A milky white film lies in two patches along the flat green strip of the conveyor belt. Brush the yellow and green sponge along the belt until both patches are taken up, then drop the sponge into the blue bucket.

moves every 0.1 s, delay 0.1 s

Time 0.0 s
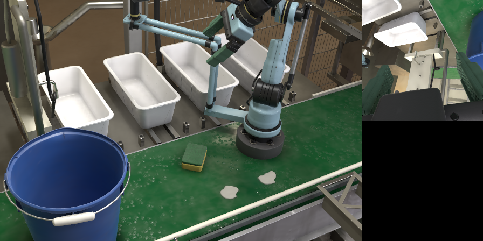C537 R522655536440578519509530405094

hold
R500505501497502499500
R499512502493506497500
R499527504486513494500
R498541505479520490500
R498553506474526488500
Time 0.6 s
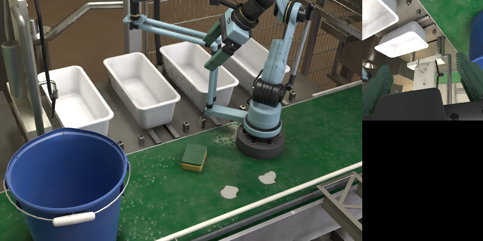C537 R521665538449585514496514401094

R498557507472530486500
R498560507472533485500
R498560507474534485500
R498561507476536485500
R497561507479536486500
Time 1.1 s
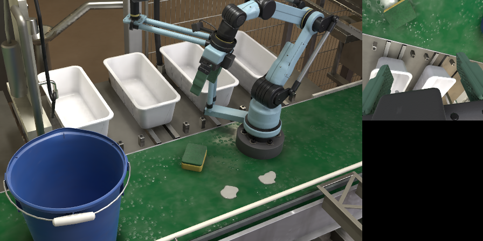C537 R520694541475597494444480420094

R497561508481537486500
R497561508484537486500
R497561508486537485500
R496561507487537485500
R496560506488536486500
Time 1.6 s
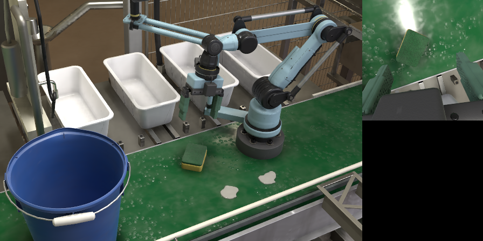C537 R518723544490597478405484475094

R497559505491535487500
R499551504494530489500
R500538502497523492500
R501522501499514496500
R501510500
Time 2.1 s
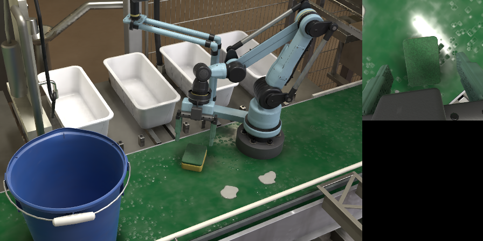C537 R518745546494596472402500521094

hold
hold
hold
R500507500500500500500
R500515501500501500500
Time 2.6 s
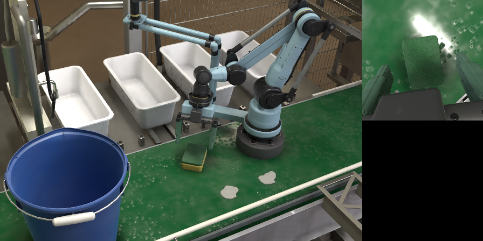C537 R518746546494596472402500521094

R501526501
R501532502500502500460
R502530501500502500460
R502522501500502500460
R501512501
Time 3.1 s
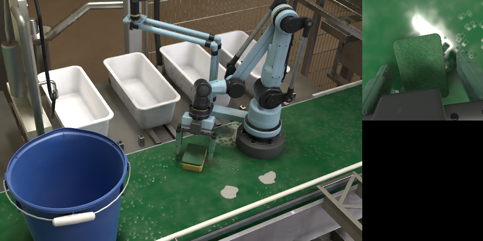C537 R519759546493596472403500524090

R500505501501500500460
R500501500501500500471
hold
hold
hold
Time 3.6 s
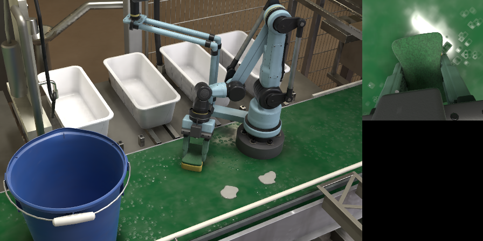C537 R519760546493596473403500524050

hold
R500492500501504498500
R501483500502509496500
R507473496504518492500
R513468490506526489500
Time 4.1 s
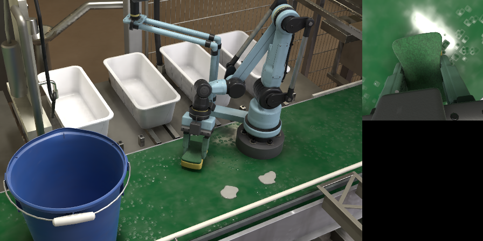C537 R519755546495597476406503535049

R525471481509531488500
R536480474510533488500
R547489471511533490500
R551495474511533493500
R553499479511532496500
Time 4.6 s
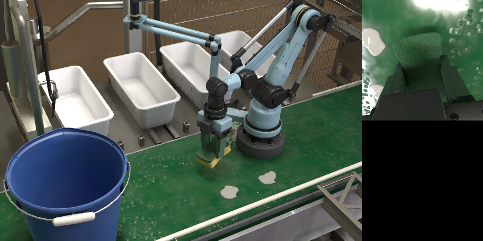C537 R537746536502600494438506578049

R552501483511531499500
R551503488510530502500
R551505492509530505500
R550507495508530507500
R549508499506529510500
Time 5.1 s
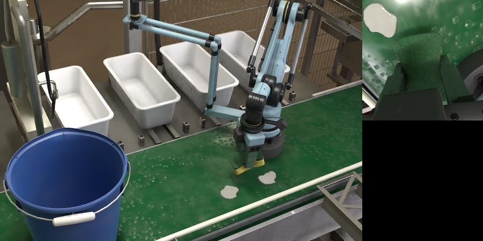C537 R561747531497599510484490598049

R546509502504528512500
R545511505501527513500
R545513508497528515500
R541513511495525515500
R532511511495520512500
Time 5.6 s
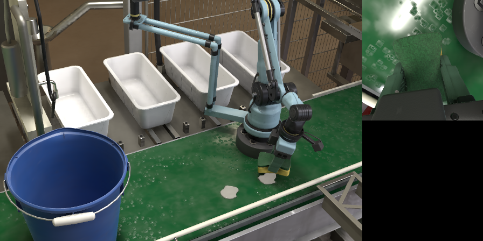C537 R582752534479597513531494595049

R521508509496514507500
R511505505497508503500
hold
hold
hold
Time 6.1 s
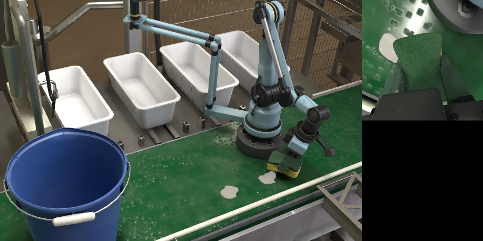C537 R587754536474596512543500590049

R497508497
R493516494
R492519493
R492516494
R489509493
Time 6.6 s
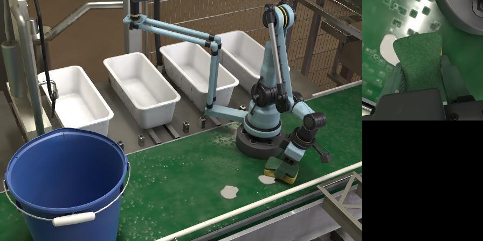C537 R585760534474596512543500590049

R483504490
R475502487
R468502484
R464501482
R463501482
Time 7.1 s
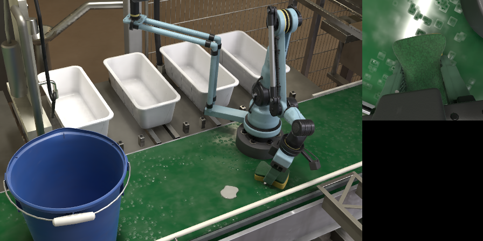C537 R574761528475596513543499590049

R463501482
R464501483
R464501483
R463501482
R462501482
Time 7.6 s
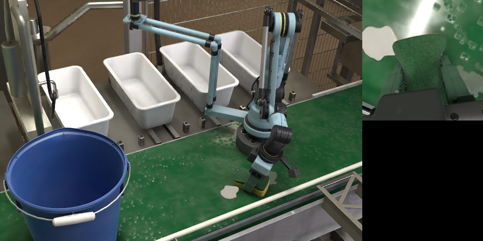C537 R557761520475596513543499590049

R463501483
R463501483499499501500
R464501483
R466499484
R469496486
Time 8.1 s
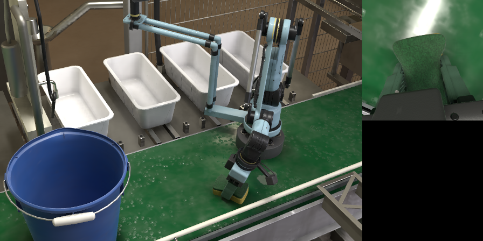C537 R541761511475596513543499590049

R476483489
R483470493
R490467496
R493474498
R496485498
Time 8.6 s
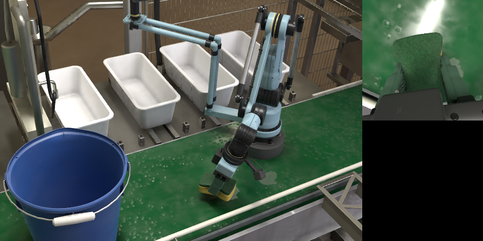C537 R533750508474596512542500591049

hold
R500499500
hold
hold
R496493496499498500500
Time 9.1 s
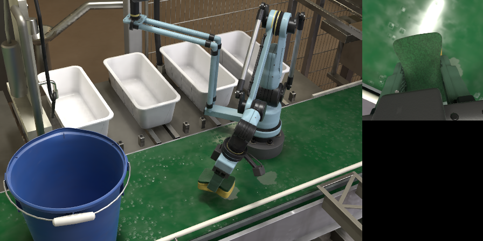C537 R533748508474596512542500591049

R489485492498496500500
R479472486496493500500
R471462481495491501500
R465454479494488502500
R463452479494488503500
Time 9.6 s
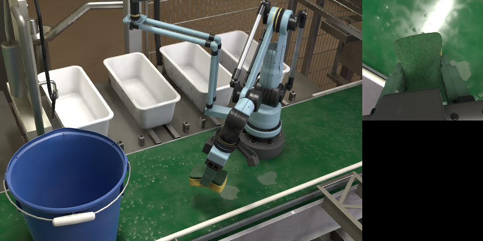C537 R523734501473596503531506595049

R461452480494487504500
R460452480494487504500
R459452482494487505500
R458451483494488506500
R458452485495489507500
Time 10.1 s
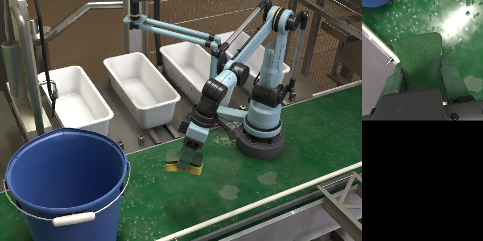C537 R504711491468594488510516598049

R456452485495489507500
R454455486496488508500
R451458485496488509500
R448465483496488510500
R444472481496487511500
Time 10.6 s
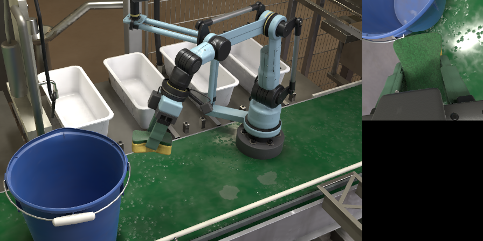C537 R482690483461588474489523597049

R441482479497487512500
R439489477498488512500
R439495477498489512500
R442498479498490512500
R453500484498492510500
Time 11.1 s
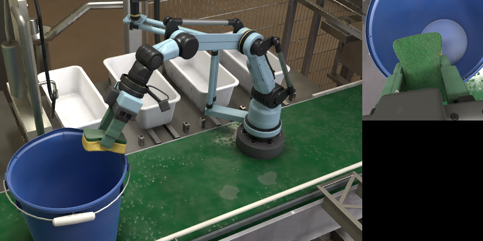C537 R454684472451579463466522591049

R468500488499494507500
R484500494
R494500497
hold
hold
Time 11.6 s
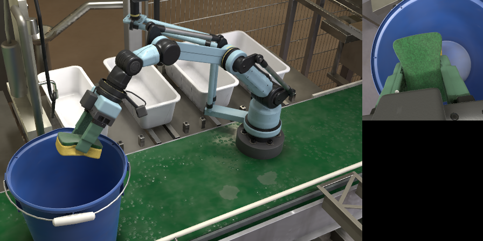C537 R446684469449576459460521589049

hold
R500507500
R500515500500500500540
R500528500500500500540
R500535500500500500540
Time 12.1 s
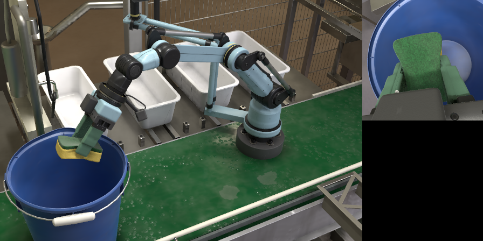C537 R446689469449575459460521589053

R500533500500500500540
R500524500500500500527
R500513500
R500504500
R501494500
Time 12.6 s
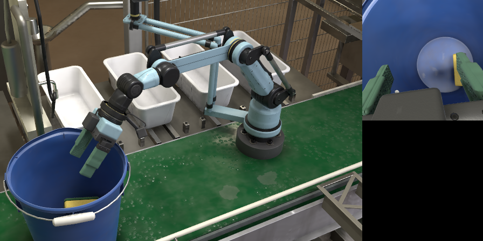C537 R446700469448575459460521589094

R502484501
R506471504
R511460509501500499500
R520458515502500498500
R525463519502500497500
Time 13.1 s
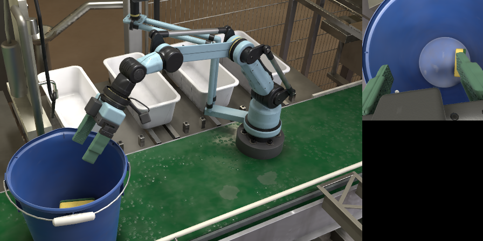C537 R450686472450577460460520589094

R523474517502500497500
R517483513
R509492506501500499500
hold
R500500500
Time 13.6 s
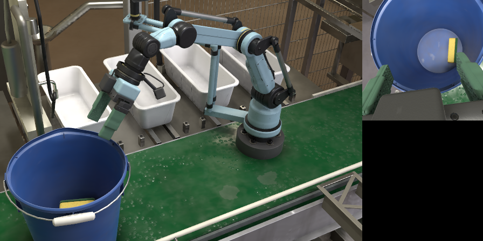C537 R457678478452579462461520590094

hold
hold
R500500500
hold
hold
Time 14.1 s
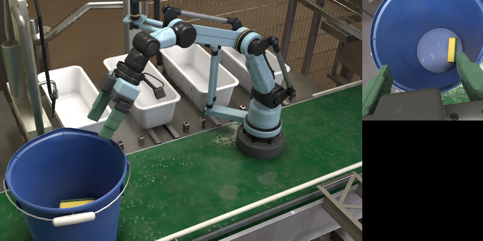C537 R457678478452579462461520590094

hold
hold
hold
hold
hold
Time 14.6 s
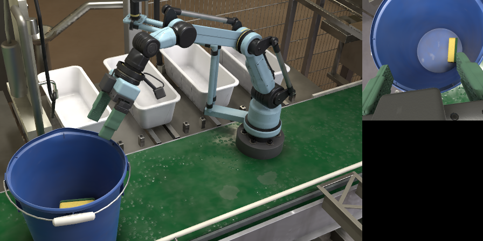C537 R457678478452579462461520590094

hold
hold
hold
hold
hold
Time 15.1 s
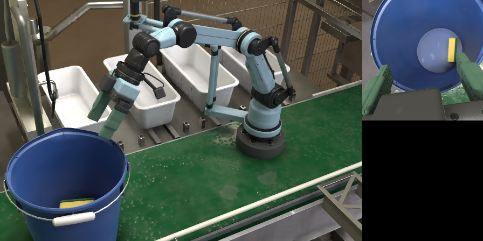C537 R457678478452579462461520590094

done
